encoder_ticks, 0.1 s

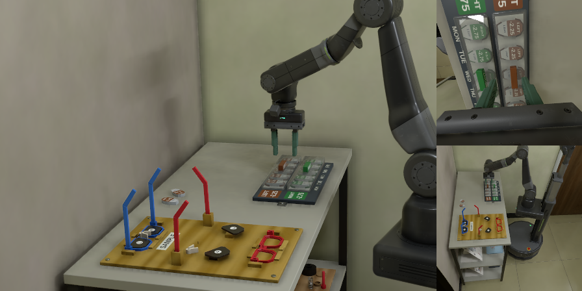R joints -2 27 91 0 63 -104, 509 -53 87, 0 0 -100, 96 27 0, 46. Torso joints 453. Base. Camera -450 1749 720, 53 -80 -29, -84 -54 -4
2029,2352,3078,2048,2763,866,46,453,0,0,2048

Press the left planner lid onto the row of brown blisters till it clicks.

2025,2291,3081,2048,2821,870,77,453,0,0,2048
